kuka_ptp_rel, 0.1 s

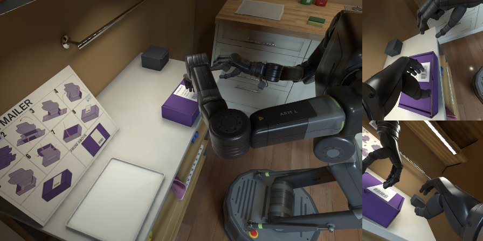R joints 3 31 -39 133 131 55 -119, 438 -135 957, 80 -1 -60, 60 6 80, 45, tips 15 17 124, 24 77 125, 7 77 125, -10 40 66, -21 40 59. L joints 76 29 -80 91 83 -59 -6, 483 12 920, -8 2 -100, -40 91 5, 59, tips 15 -10 124, 21 -83 125, 4 -84 125, -12 -84 122, -27 -86 109. Torso joints 308. Base. Camera 290 770 1539, 23 -67 -70, -94 -35 2

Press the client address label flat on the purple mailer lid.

R: GRIP(44.1)
L: PTP_REL {A1 0.20, A2 2.74, A3 0.93, A4 1.53, A5 1.44, A6 -0.90, A7 -1.38}
L: GRIP(58.8)
